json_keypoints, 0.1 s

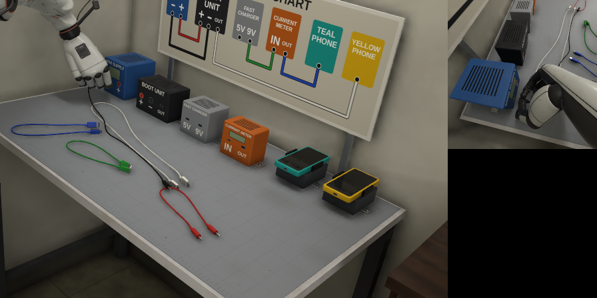R 583 636 45, 39 49 -78, 25 -87 -42, 0, tips 24 54 155, 26 79 157, 9 64 91, -15 61 81, -31 59 73. Base. Camera 128 -1012 674, 45 78 -44, 89 -44 14
{"arm": {"points": [536.0, 577.8, 139.4, 580.0, 644.8, 49.6, 585.1, 627.4, 41.3], "thumb": [24.1, 54.0, 154.6], "index": [26.0, 78.9, 157.0], "middle": [9.3, 63.6, 91.0], "ring": [-14.6, 60.8, 80.7], "little": [-31.1, 59.3, 73.3]}, "base": [0.0, 0.0, 0.000]}

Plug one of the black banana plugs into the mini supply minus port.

{"arm": {"points": [544.3, 578.9, 141.0, 584.0, 645.9, 49.2, 589.3, 628.4, 40.9], "thumb": [24.9, 58.3, 152.6], "index": [26.8, 74.5, 155.0], "middle": [9.3, 63.6, 91.2], "ring": [-14.7, 60.9, 80.5], "little": [-30.9, 59.2, 72.7]}, "base": [0.0, -0.1, 0.000]}
